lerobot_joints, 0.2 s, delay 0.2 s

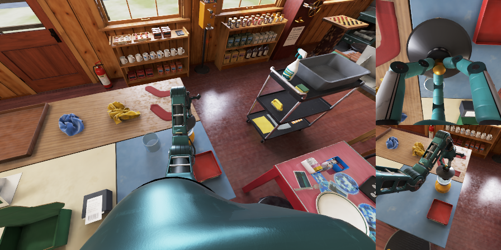R joints 15 37 82 -8 -80 -169, 605 -157 1076, 0 -1 -100, -89 46 -1, 17, tips 0 -16 151, 16 9 151, -14 8 150. Torso joints 825. Camera 98 -22 1710, 55 -18 -81, -31 -95 0
{"j1.pos": 14.9, "j2.pos": 37.0, "j3.pos": 82.3, "j4.pos": -8.3, "j5.pos": -79.8, "j6.pos": -169.1, "grip.pos": 12, "thumb_x.pos": 0.0, "thumb_y.pos": -16.2, "thumb_z.pos": 150.6, "index_x.pos": 15.7, "index_y.pos": 9.1, "index_z.pos": 150.7, "middle_x.pos": -14.4, "middle_y.pos": 8.3, "middle_z.pos": 150.4, "t1.pos": 824.9}

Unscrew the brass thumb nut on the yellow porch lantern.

{"j1.pos": 15.5, "j2.pos": 36.9, "j3.pos": 82.9, "j4.pos": -6.8, "j5.pos": -80.2, "j6.pos": -170.4, "grip.pos": 0, "thumb_x.pos": 0.0, "thumb_y.pos": -1.2, "thumb_z.pos": 142.1, "index_x.pos": -3.8, "index_y.pos": -2.4, "index_z.pos": 138.2, "middle_x.pos": 4.1, "middle_y.pos": -2.2, "middle_z.pos": 138.4, "t1.pos": 824.8}
